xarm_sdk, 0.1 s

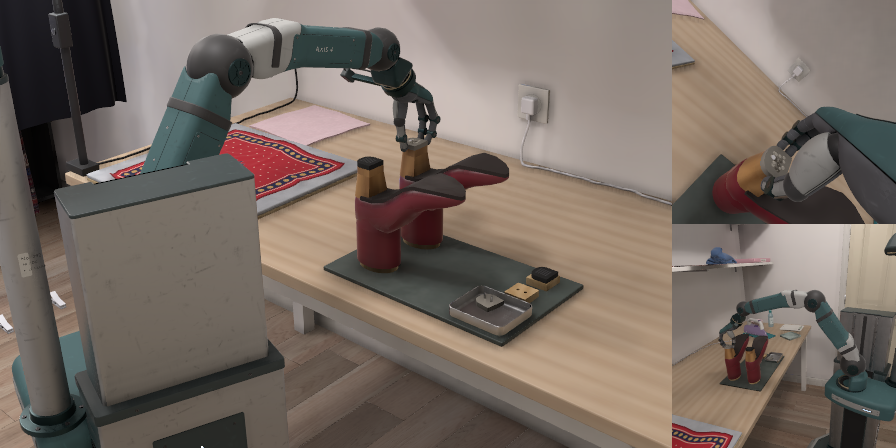R 276 -616 225, -1 -1 -100, 32 -95 0, 41, tips 15 19 124, 21 74 125, 4 74 125. Base. Camera -1161 279 852, 81 -40 -43, -46 -89 -4
arm.set_servo_cartesian([275.8, -615.8, 225.0, 179.8, 0.4, 18.6])
arm.set_gripper_position(361)
arm.move_thumb(15.4, 18.6, 124.3)
arm.move_index(20.8, 74.4, 125.5)
arm.move_middle(3.9, 74.4, 125.5)
base.move(0.0, 0.0, 0.0)

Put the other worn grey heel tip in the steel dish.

arm.set_gripper_position(303)
arm.move_thumb(15.4, 23.7, 124.3)
arm.move_index(21.8, 73.4, 125.6)
arm.move_middle(3.8, 73.4, 124.7)
base.move(0.2, 0.0, 0.0)
